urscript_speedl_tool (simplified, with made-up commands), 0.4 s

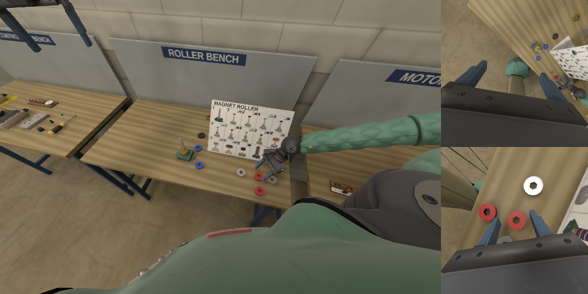R 207 682 349, -50 85 -19, -36 0 93, 62. L -416 144 448, 0 100 0, 95 0 31, 110. Base. Head -18 53. Camera 735, 0 80 60, 100 0 0

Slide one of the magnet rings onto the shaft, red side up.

right: speedl(in_tool([-0.037, 0.000, 0.062, 0.01, -0.02, 0.01]), a=5)
right: rq_move(112)
left: speedl(in_tool([0.001, 0.000, 0.001, 0.00, 0.00, 0.00]), a=5)
left: rq_move(0)
set_base([0.000, 0.000, 0.000])
set_head([0.00, 0.00])
